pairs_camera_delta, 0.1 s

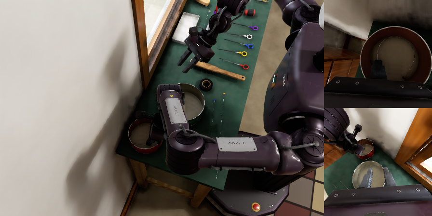R 81 -159 1062, -58 64 51, -50 -77 41, 30. L -52 140 1131, -35 64 68, 9 -70 71, 0. Camera 1103, -1 -46 -89

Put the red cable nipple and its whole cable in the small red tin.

R: position x=+0 y=+0 z=+0 | L: position x=+4 y=+1 z=+9 rotation rx=-1.9 ry=-4.6 rz=+2.0 grip=+22
